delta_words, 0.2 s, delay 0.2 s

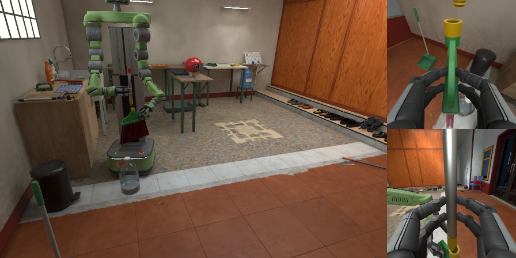R -465 377 1592, 97 2 23, 23 0 -97, 15, tips 18 -15 145, 18 15 145, -18 15 145, -18 -15 146. L -415 592 1634, -58 50 -64, -74 0 67, 5, tips 18 10 146, 18 -11 146, -18 -20 145, -18 19 146. Base. Camera 1347, 1 39 92, 100 -2 0

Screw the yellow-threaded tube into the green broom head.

R right 9 down 2 near 2 tipright 1 close 14t500524488i500465480m500466481r500535479 L up 1 tipaway 0 close 5t500476487i500535476m500536482r500466483 B500500500
